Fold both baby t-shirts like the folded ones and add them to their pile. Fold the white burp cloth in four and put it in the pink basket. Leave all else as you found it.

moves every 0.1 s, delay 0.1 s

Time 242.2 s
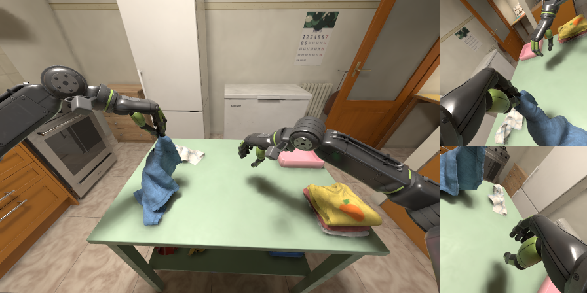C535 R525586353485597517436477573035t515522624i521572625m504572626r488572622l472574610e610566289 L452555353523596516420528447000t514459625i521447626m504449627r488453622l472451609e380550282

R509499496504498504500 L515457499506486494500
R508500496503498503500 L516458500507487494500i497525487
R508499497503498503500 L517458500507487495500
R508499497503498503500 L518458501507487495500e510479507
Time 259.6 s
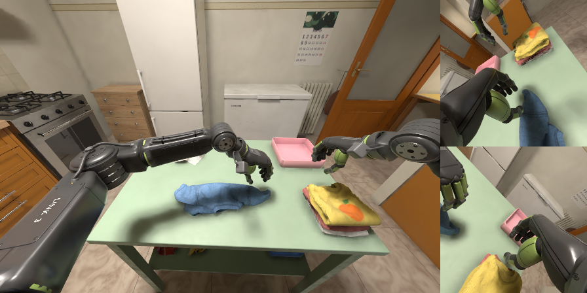C535 R582582342497599514479486597035t515522624i521572625m504572626r488572622l472574610e631559251 L529596340510599503404511475034t515478624i521429625m504428625r488428622l472426609e428558315

R488505497499500499500 L457492494499486501500e463489488
R487505496499500500500 L457493495499486502500e464490486
R487506496498500500500 L457495495499485502500
R487505496 L457496495499485502500
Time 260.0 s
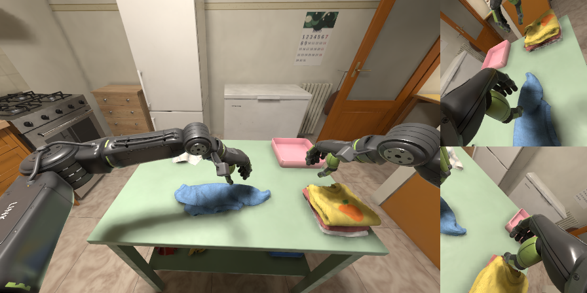C535 R577584341497599512479488597035t515522624i521572625m504572626r488572622l472574610e630560254 L511593338508600504411509454034t515478624i521429625m504428625r488428622l472426609e412553309

R487505497498500499500 L458497495499485502500
R486507496498500499500 L459499495499484502500
R485508496498500500500 L460501495499484501500
R485509496498500500500 L460502495499484501500e473499479
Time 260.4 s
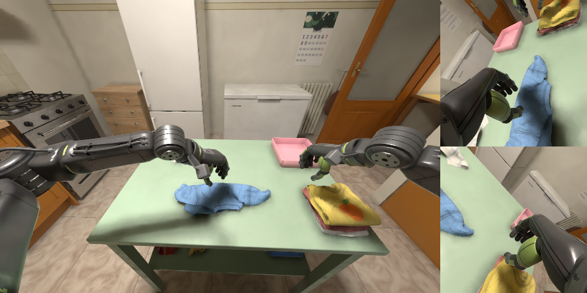C535 R572587339498600509479491597035t515522624i521572625m504572626r488572622l472574610e629561257 L493592337504600504424506435034t515478624i521429625m504428625r488428622l472426609e398552302

R485510496498500499500 L461503495498484501500e476498479
R484511495497500499500 L460505495498484501500e478499478
R483512495 L460507495499484501500
R483512495498500500500 L460508495499484501500
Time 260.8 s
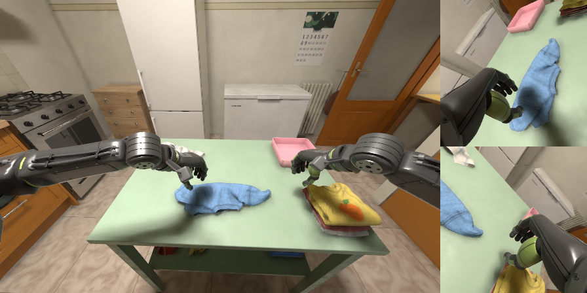C535 R565592338499600505479494598035t515522624i521572625m504572626r488572622l472574610e628563262 L477594335503600503442504419034t515478624i521429625m504428625r488428622l472426609e387552292

R482514494497500500500 L461509495498484501500
R482515494497500499500 L461510495498484502500
R483515494498500499500e495504511 L462512495499484502500
R485512495 L468511496499487501500
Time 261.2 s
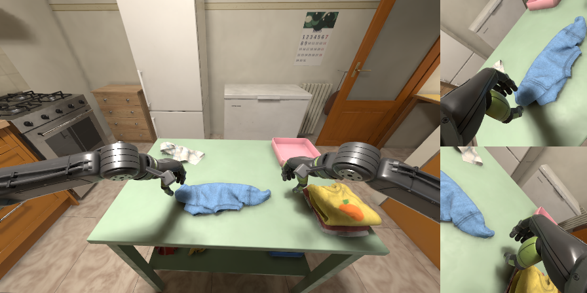C535 R558598335500600502479498598035t515522624i521572625m504572626r488572622l472574610e625566267 L460598333501600501463501407034t515478624i521429625m504428625r488428622l472426609e379554282

R489507496499500500500 L477507497499491501500
R494503497 L489503498500495501500
R499501499
L500499499500500500500
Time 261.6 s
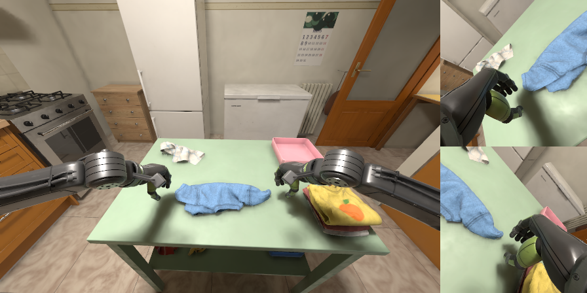C535 R553602334500600500479500598035t515522624i521572625m504572626r488572622l472574610e624567270 L450602332500600500477500403034t515478624i521429625m504428625r488428622l472426609e375555275

hold
L500499499
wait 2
L501499499
hold
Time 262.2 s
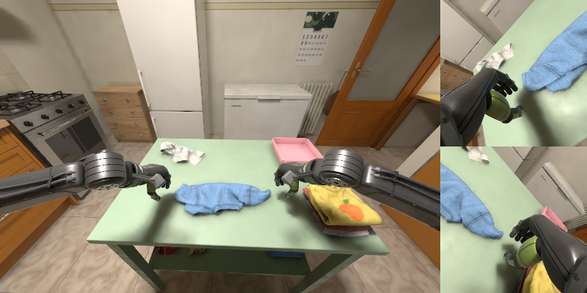C535 R553602334500600500479500598035t515522624i521572625m504572626r488572622l472574610e624567270 L449602332500600500477500403034t515478624i521429625m504428625r488428622l472426609e375555275

L501499499
hold
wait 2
R496500500500498500500 L504501502500501500500
R492502501500496500500 L508503504500502500500
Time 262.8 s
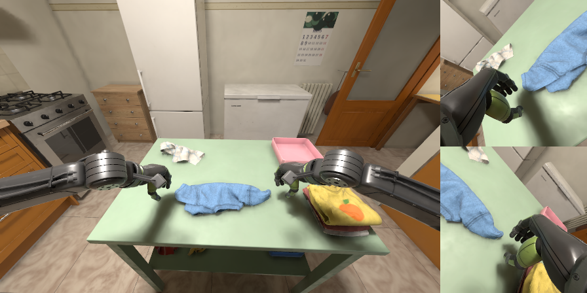C535 R553602334500600500479500598035t515522624i521572625m504572626r488572622l472574610e624567270 L450602332500600500477500403034t515478624i521429625m504428625r488428622l472426609e375555275

R488505503500493500500 L512507507500503500500e507500513
R486508504500490500500 L514510509500504500500e509501514
R486511504500489500500 L514513509500504500500e509503514
R488514503501489500500 L512516507500504499500
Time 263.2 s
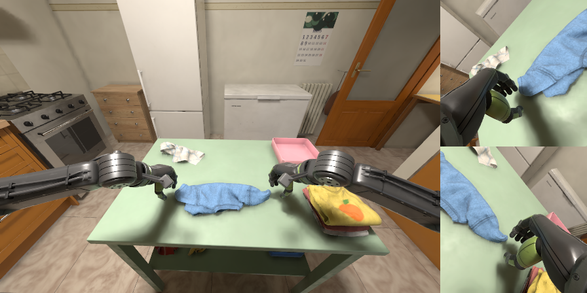C535 R549605335500600500470500595035t515522624i521572625m504572626r488572622l472574610e622569273 L454605335500600500473500404034t515478624i521429625m504428625r488428622l472426609e378556280

R490517502501492500500 L510518505500503499500
R493518501 L506519502
R496515500 L503516501
R499511500 L501511500
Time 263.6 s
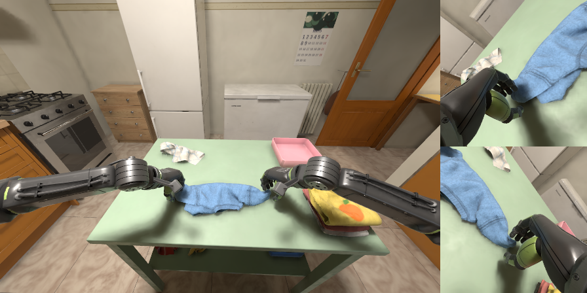C535 R544612337500600500459500591035t515522624i521572625m504572626r488572622l472574610e620572275 L459613337500600499469499405034t515478624i521429625m504428625r488428622l472426609e381559284

R500506499 L501505499
hold
hold
hold
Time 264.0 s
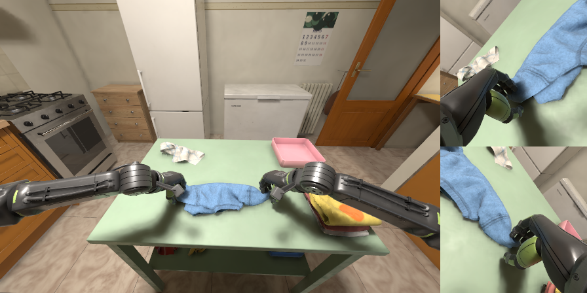C535 R544616337500600500459500591035t515522624i521572625m504572626r488572622l472574610e620574274 L459617338500600500469500405034t515478624i521429625m504428625r488428622l472426609e381561284

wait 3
L499498500
hold
hold
L500499499
L500500499
R500502500 L501502499
R500506500 L501505499
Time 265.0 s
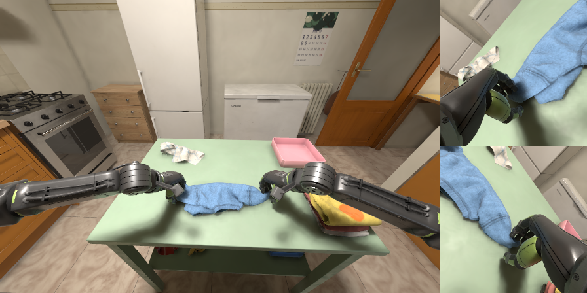C535 R544616337500600500459500591035t515522624i521572625m504572626r488572622l472574610e620574274 L459616338500600500469500405034t515478624i521429625m504428625r488428622l472426609e381561284

R499509499 L501508500501501500500
R500510499499500501500 L502507500
R500509499 L502504500
R500507499 L501502500
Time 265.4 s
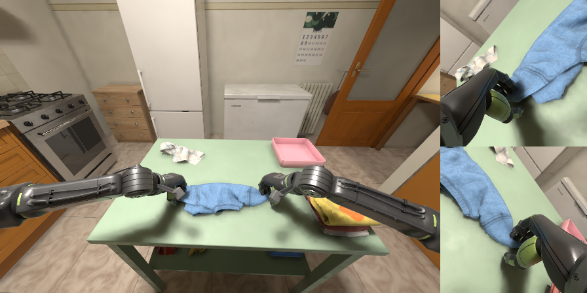C535 R544619337500600500459500591035t515522624i521572625m504572626r488572622l472574610e620575274 L459619338500600500469500405034t515478624i521429625m504428625r488428622l472426609e381562285

R500505499 L500502500
R500504499 L500502499
R500503499 L500502499
R500502499 L500502499
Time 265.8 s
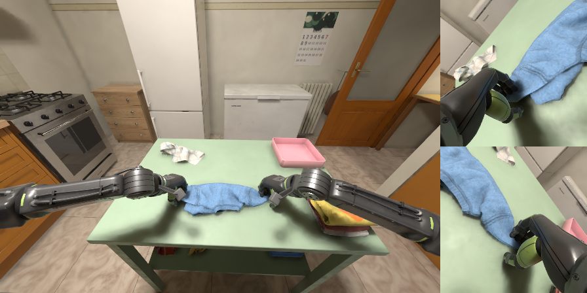C535 R544622337499600499459500591035t515522624i521572625m504572626r488572622l472574610e620576273 L460621338500600500469500405034t515478624i521429625m504428625r488428622l472426609e382563285

R500502499m501500500 L500502499
L500501499
R500502499i500500501 L500501499
L500502499m500500501
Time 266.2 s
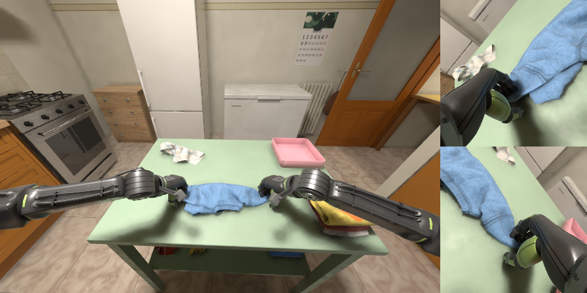C535 R544622337499600500459500591035t515522624i521571625m504571625r488572622l472574610e620577274 L460622339500600501469501405034t515478624i521429625m504429625r488428622l472426609e382564285

hold
R500503499
Li500499501m501499501
Rm499501500
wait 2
Rt500504501i500494500m500496501r500494500l500495500 Lt500496500i500506500m500505500r500505500l500505500
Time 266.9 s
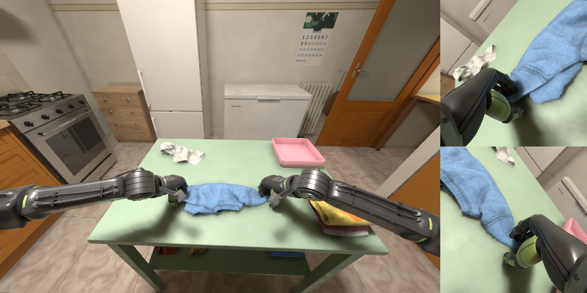C535 R544622338499600500459499591034t515522624i521570626m504571625r488572622l472574610e620577274 L460622339500600501469501405034t515478624i521429626m504429625r488428622l472426609e382564285

hold
Rt500504500i500494499m500495500r500494500 Lt500496500i500507499m500505500r500505500l500505500
Rt500506500i500493500m500494500r500494500l501494500 Lt500496500i500507499m500505500r500505500l500505500
R501502498t500506500i500494500m500495500r500494500l500494500 Li500506500m500505500r500505500l500505500
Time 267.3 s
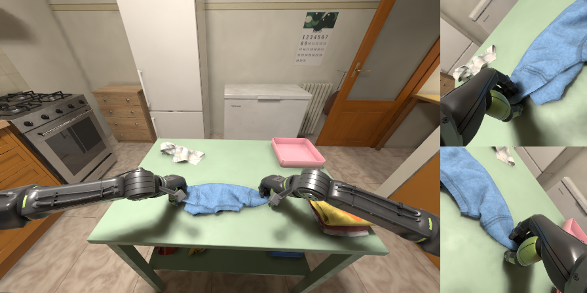C535 R544622338499600500459499591025t515526625i521565625m504567625r488566622l472569610e620577274 L460622339500600501469501405024t515474624i521435625m505434625r488434622l472432609e382564285

Rt500505500i500495500m500495500r500494500l500494500 Lt500497500r500505500l500505500
Rt500505500i500493500m500495500r500494500l500494500 Lt500496500i500505500m499504500r500505500l500505500
Rt500506500i500494500m500495500r500494500l500494500 Li500506499m499504500r500505500l500505500
Ri500493499m500495500r500494500l500494500 Lt500496500m500504500r500505500l500505500
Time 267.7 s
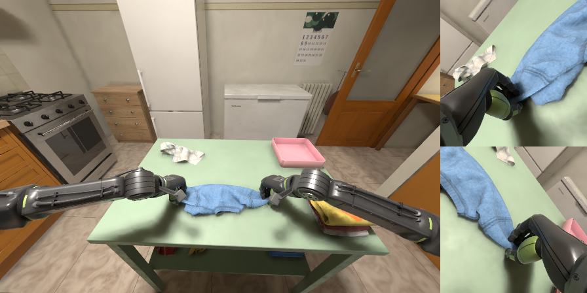C535 R544622338499600500459499591013t515532625i521559626m504560625r488558622l472561610e620577274 L460622339500600501469501405015t515470624i521441626m504440625r488440622l472438609e382564285

R500503498t500506499i500492499m500495500r500494500l500494500 Lt500496500i500505500m500504500r500505500l500505500
Rt500506499i500493499m500495500r500494500l500494500 Lt500496500m500504500r500505500l501505500
Rt500506499i500494499m500495500r500494499l501494499 Lt500496500i500504500m500504501r500505500l501505500
Rt500505500i500495499m500495500r500495499l501494499 Lt500496500i500505500m500504501r500505500l500505500
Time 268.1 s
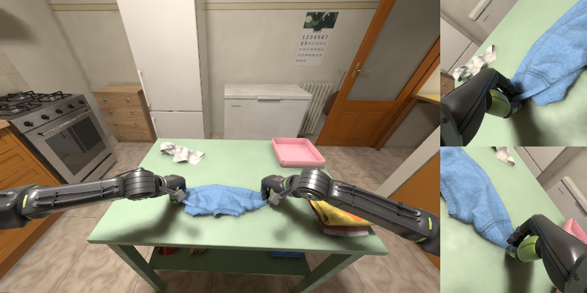C535 R544622338499600500459499591002t515537625i521553626m504554625r488551622l472554610e620577274 L460622339500600501469501405005t515466624i521446626m504445625r487446622l472444609e382564285

Rt500506499i499498499m500495500 Lt500495500i500505499m500504500r500505500l500505500
R501502498t500502499i499499499m500494500l500498500 Lt500495500i500506499m500505500r500505500l500505500
Rt500512497i499493498m501497499 Lt500493500m500505500
Rt503529489i499486494m501494496 Lt500497499i500502499m500505500
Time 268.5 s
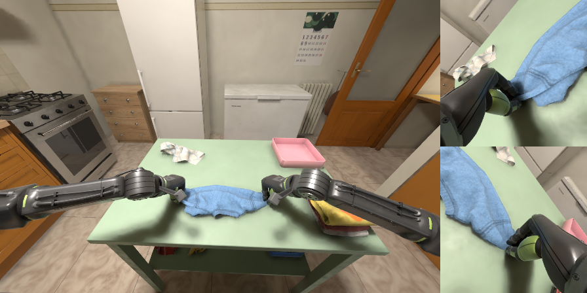C535 R544622338499600500459500591000t515535626i521550626m503550626r488547621l473549609e620577274 L460622339500600501469501405001t515465625i521449626m504449626r487452622l472450609e382564285

Rt505543479i498479490m501491494 Lt501481493i499510496m501505497
Rt506545474i496475487m501489493 L499502498t503465484i497519492m501509495
Lt506454475i496525487m501512493
R500503499 L500501499i496525487
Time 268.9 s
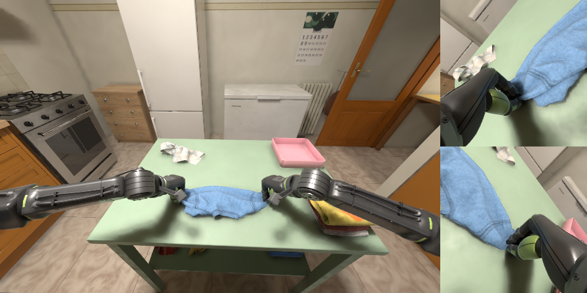C535 R544622337499600500459500591000t515540625i522551626m505551625r488547621l472549609e620577274 L460622339500600501468501405000t516464625i523449626m504450625r487453622l472451609e382564285

Rm500488494
R500502499 L500502499
Li496526487
hold
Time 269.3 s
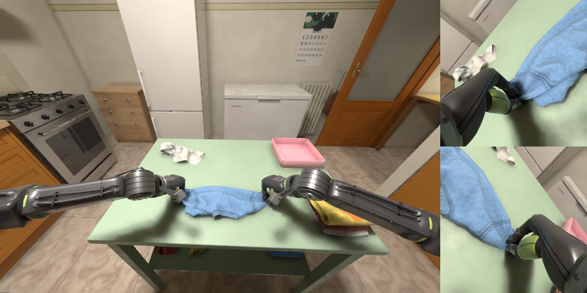C535 R544622337499600500459500591000t517540625i523551626m508552626r488547621l472549609e620577274 L460622339500600501468501405000t516462625i522449626m507450626r487453622l472451609e382564285

hold
Rt504543475
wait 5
R500496499 L500496499
R500489499 L500489499
R500480499501500499500 L500480500500499500500
R500474498502501500500 L500473499
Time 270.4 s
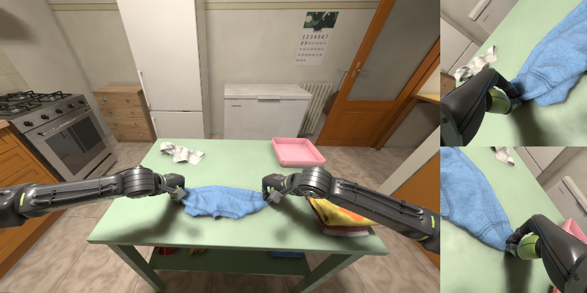C535 R544620337500600499459501591000t517540625i523551626m508552626r488547621l472549609e620576274 L460619338500600500469500405000t516462625i522449626m507450626r487453622l472451609e382563285

R501470499502503501500 L500470500502499500500
R502470500503505501500 L500471500503499499500
R503471502504505501500 L501472502503499499500
R505472502503505501500 L500473504503499499500
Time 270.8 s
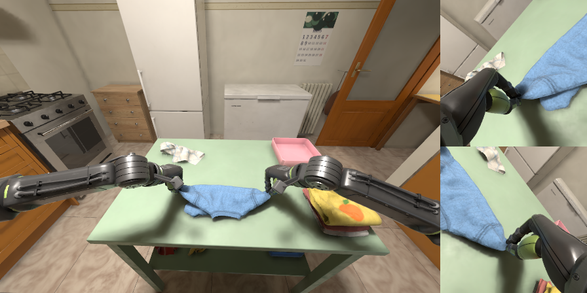C535 R545608337499600504464496593000t517540625i523551626m508552626r488547621l472549609e620572275 L460607339501600503470503405000t516462625i522449626m507450626r487453622l472451609e381559285

R506472503503505501500 L501473505504499499500
R507473503504505501500e501495500 L501474505504498499500e501488501
R506478503503504501500e503490499 L501479503
R505484502 L501485503502499499500
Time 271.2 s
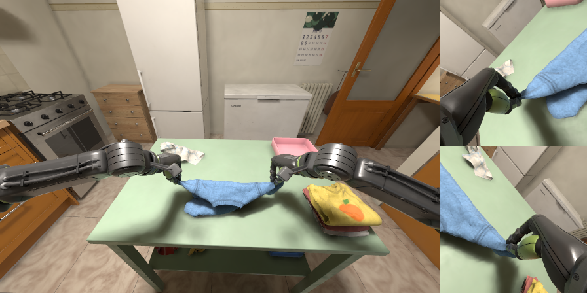C535 R547596339498600509471491595000t517540625i523551626m508552626r488547621l472549609e621569275 L460596341502600508472509404000t516462625i522449626m507450626r487453622l472451609e381554285

R503491501501501500500 L501491502
hold
hold
hold
